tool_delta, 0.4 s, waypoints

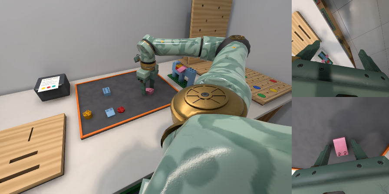R 10 365 508, 1 100 1, 61 -1 79, 58. L -347 153 -94, 0 100 1, -29 0 -96, 110. Base. Head -73 39. Camera 389, 0 64 77, 100 0 0

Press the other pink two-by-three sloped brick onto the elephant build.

R500500505500500500500 L500500500500501500500 B500500500 E501500
